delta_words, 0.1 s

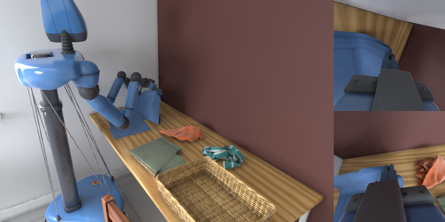R -59 530 1617, 68 58 46, 56 0 -83, 4. L -263 660 1958, 54 79 29, 66 -61 44, 4. Base. Camera 805, 0 39 92, 100 0 0

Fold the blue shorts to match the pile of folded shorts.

R right 0 tipaway 0 close 4 L right 0 tipaway 0 close 3 B500500500
